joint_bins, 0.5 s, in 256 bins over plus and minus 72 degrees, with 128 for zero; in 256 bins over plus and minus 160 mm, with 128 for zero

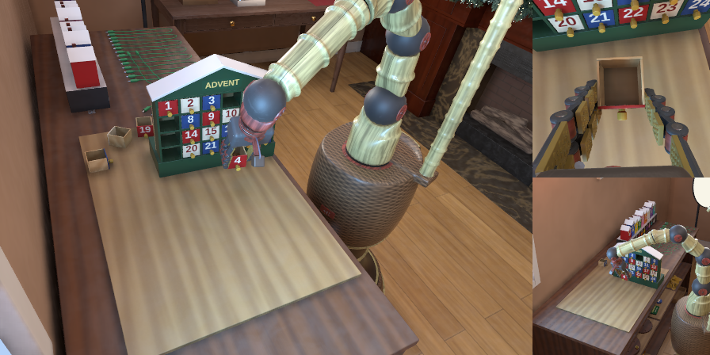R joints -1 3 37 78 -27 77 127, 549 -114 168, -21 -45 -87, -90 44 -1, 49. Torso joints 132. Camera 1095 444 778, -58 -48 -65, -70 70 11

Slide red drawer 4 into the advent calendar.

134 103 127 147 115 123 103 84 128
